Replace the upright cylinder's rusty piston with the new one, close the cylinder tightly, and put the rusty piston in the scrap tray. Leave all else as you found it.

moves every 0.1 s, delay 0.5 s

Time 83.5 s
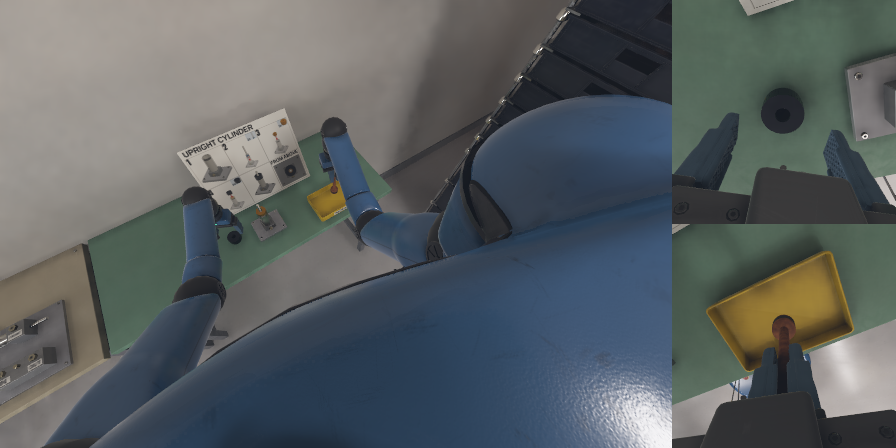C564 R497686389500600500594500534011e524641314 L397709342500600500599500512082e426633269

hold
hold
L500499500500500500460
L500500500500500500460
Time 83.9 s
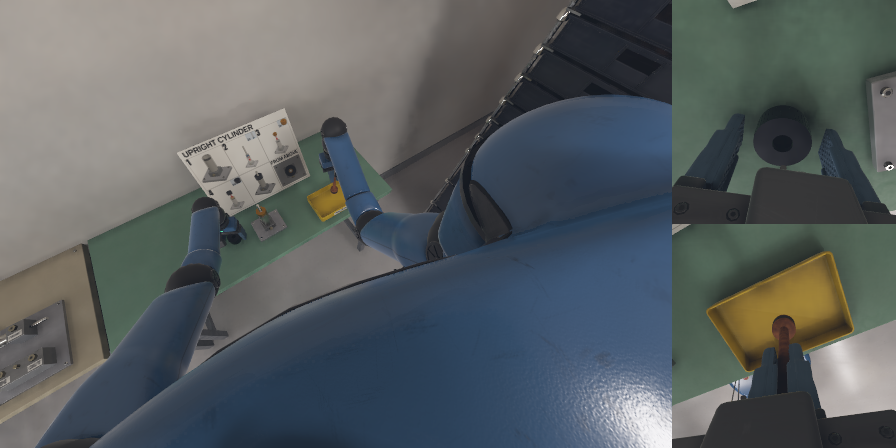C564 R497686389500600500594500534011e524641314 L397722341500600500599500512072e424628274

L500500500500500500460
hold
hold
L500499499500500500460
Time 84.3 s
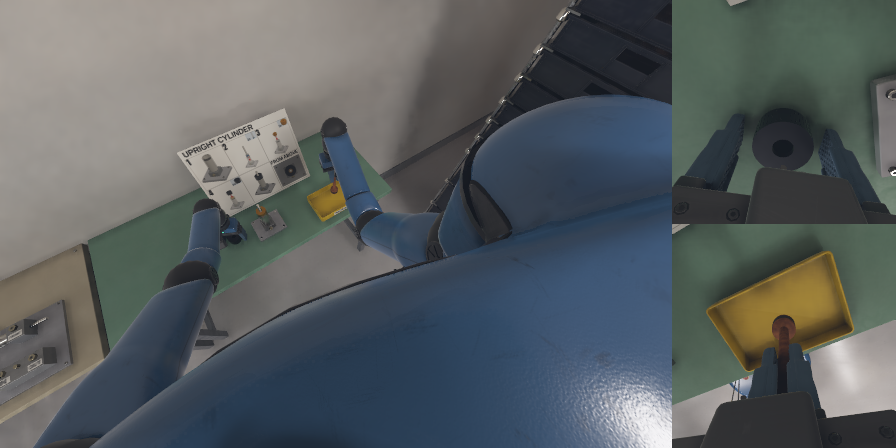C564 R497686389500600500594500534011e524641314 L397723341500600500599500512072e423627276

L500499499500500500460
L500499500500500500490
L500500500500500500490
L500500500500500500490
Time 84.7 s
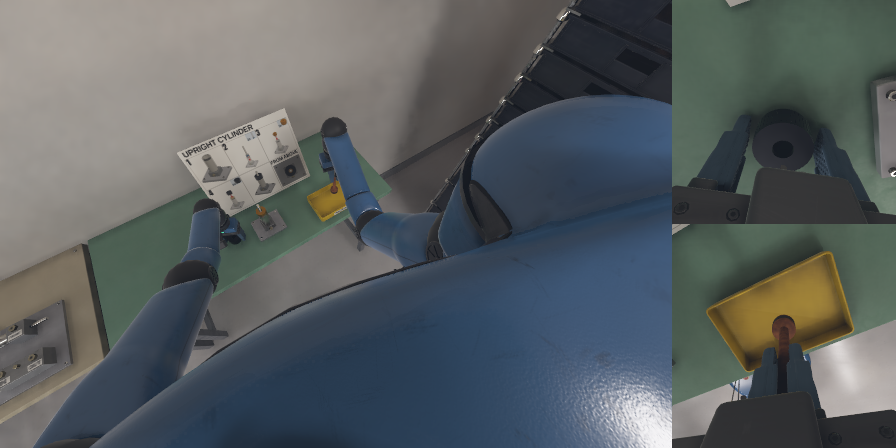C564 R497686389500600500594500534011e524641314 L397723341500600500599500512053e423627276

hold
hold
hold
hold
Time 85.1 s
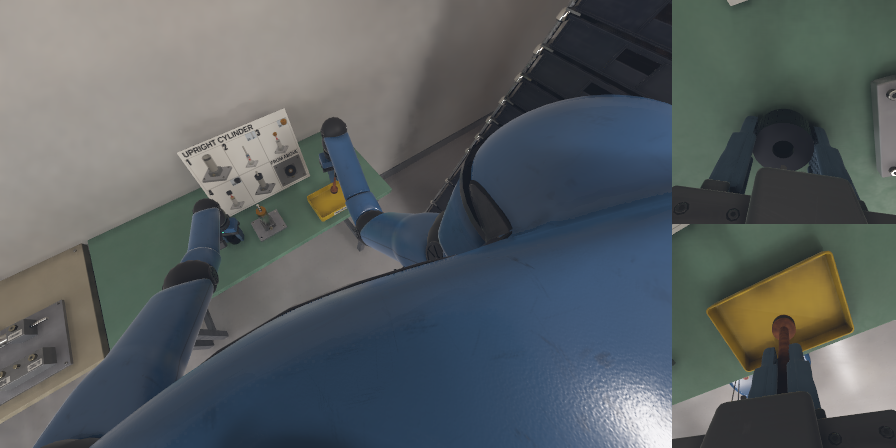C564 R497686389500600500594500534011e524641314 L397723341500600500599500512049e423627276

L500486500501494500500
L500471500501488500500
L501463499500484500500
L501459499499482500500
L502458500499481500500
L503458501500481500500
L506459502500481500500
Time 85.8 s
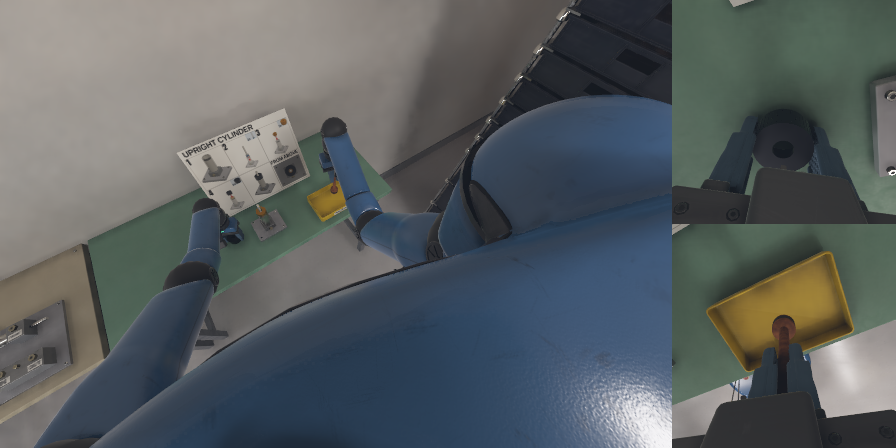C564 R497686389500600500594500534011e524641314 L397721341500600500599500515049e424629273

L509460503499482500500
L514461506499482500500
L520465509500481499500
L527474512500481499500
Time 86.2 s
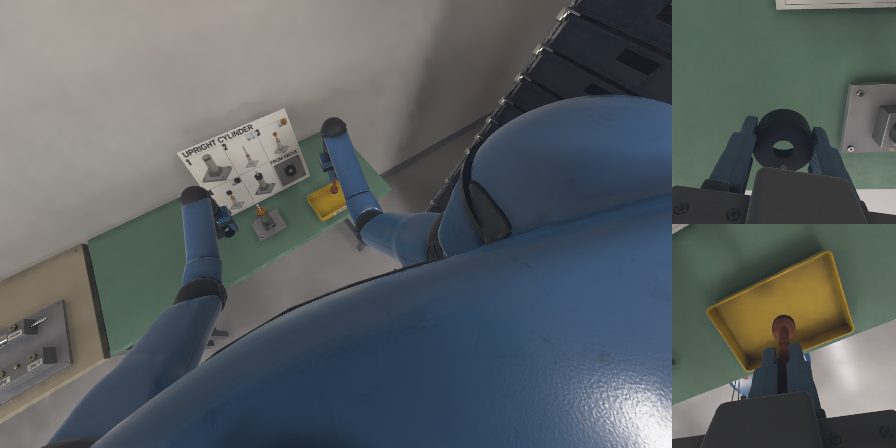C564 R497686389500600500594500534011e524641315 L397703342500600501591500540049e427634268

L533481515499482500500
L536489517499482500500
L537495517500482500500
L536499516501483500500
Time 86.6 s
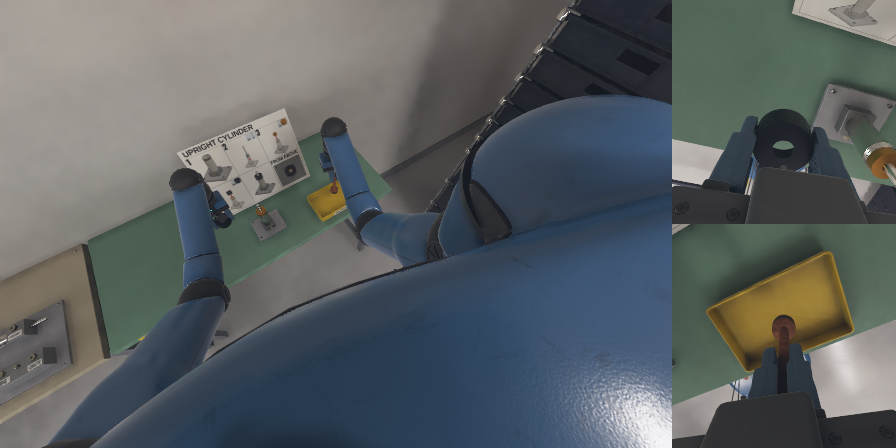C564 R497686389500600500594500534011e524641314 L401686343499600500577500564049e429634268

L532501513501485500500
L522504509500491500500
L511506505
L504505502
